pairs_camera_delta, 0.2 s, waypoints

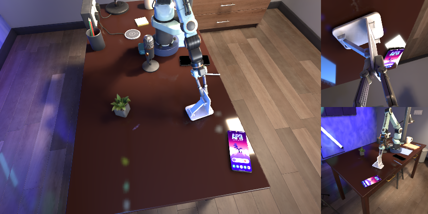R 174 -62 701, 31 83 46, 93 -37 4, 4. Camera 677, -2 -54 -84

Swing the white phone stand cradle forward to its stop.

position x=-17 y=+6 z=+0 rotation rx=-0.5 ry=-5.1 rz=-7.5 grip=-4
